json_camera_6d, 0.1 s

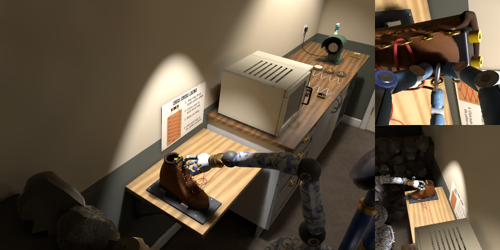R -2 195 1608, -76 18 62, 6 -94 35, 24, tips 0 -16 147, 13 8 147, -26 15 147. Base. Camera 2038, 5 -84 -54
{"arm": {"position": [-0.002, 0.195, 1.608], "rotation": [-0.645, -0.300, -0.703, 0.057, -0.936, 0.347], "gripper": 0.024, "thumb": [0.000, -0.016, 0.147], "index": [0.013, 0.008, 0.147], "middle": [-0.026, 0.015, 0.147]}, "base": [0.000, 0.000, 0.000]}

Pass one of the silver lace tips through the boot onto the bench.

{"arm": {"position": [-0.002, 0.195, 1.608], "rotation": [-0.645, -0.300, -0.703, 0.057, -0.936, 0.347], "gripper": 0.022, "thumb": [0.000, -0.013, 0.147], "index": [0.011, 0.006, 0.147], "middle": [-0.025, 0.014, 0.147]}, "base": [0.000, 0.000, 0.000]}
